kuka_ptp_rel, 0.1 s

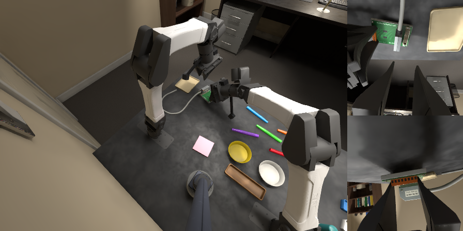R joints 50 44 74 16 71 -16, 404 180 39, 19 73 -66, -96 27 2, 40. L joints 4 3 97 58 85 -11, 395 271 142, 36 -12 -92, 28 96 -1, 36. Camera -107 44 631, 41 33 -85, 63 -77 0

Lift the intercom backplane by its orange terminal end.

R: PTP_REL {A1 0.00, A2 -1.08, A3 -0.34, A4 0.95, A5 0.00, A6 0.00}
R: GRIP(34.8)
L: PTP_REL {A1 0.70, A2 0.40, A3 -0.81, A4 0.39, A5 0.28, A6 0.68}
